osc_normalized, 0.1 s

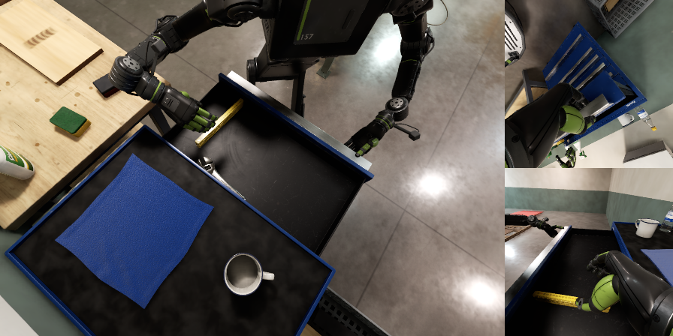R 216 -347 135, -22 56 -80, 83 53 14, 60, tips 15 10 124, 21 84 126, 4 84 125, -12 85 122, -27 87 110. L 383 124 62, 55 -77 32, -19 26 95, 3, tips 14 -40 123, 18 -60 125, 4 -55 124, -13 -64 123, -29 -67 109. Camera 625 -306 748, -33 11 -94, 14 99 7

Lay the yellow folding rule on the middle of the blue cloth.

[-0.025, 0.038, -0.068, 0.010, -0.012, 0.057, -0.24, 0.000, 0.000, 0.000, 0.000, 0.000, 0.000, 0.000, 0.000, 0.000, 0.000, 0.000, 0.000, 0.000, 0.000, 0.000, 0.000, 0.000, 0.000, 0.000, 0.000, 0.000, 1.00, 0.000, 0.000, 0.000, 0.000, 0.000, 0.000, 0.000, 0.000, 0.000, 0.000, 0.000, 0.000, 0.000, 0.000, 0.000]
